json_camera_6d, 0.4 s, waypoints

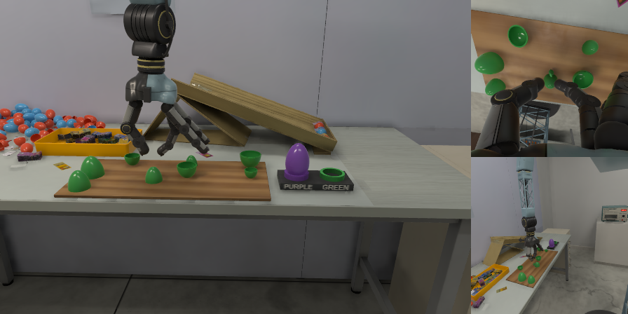R -199 -25 823, -6 93 35, 100 4 8, 18, tips 0 -22 176, 30 124 158, 0 19 178, -30 122 159. Camera 355, 1 -94 -35
{"arm": {"position": [-0.199, -0.025, 0.823], "rotation": [-0.065, -0.358, 0.932, 0.996, 0.036, 0.083], "gripper": 0.018, "thumb": [0.000, -0.022, 0.176], "index": [0.030, 0.124, 0.158], "middle": [0.000, 0.019, 0.178], "ring": [-0.030, 0.122, 0.159]}}

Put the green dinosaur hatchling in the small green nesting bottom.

{"arm": {"position": [-0.199, 0.011, 0.838], "rotation": [-0.065, -0.357, 0.932, 0.996, 0.037, 0.083], "gripper": 0.019, "thumb": [0.000, -0.020, 0.176], "index": [0.030, 0.125, 0.157], "middle": [0.000, 0.018, 0.178], "ring": [-0.030, 0.125, 0.156]}}
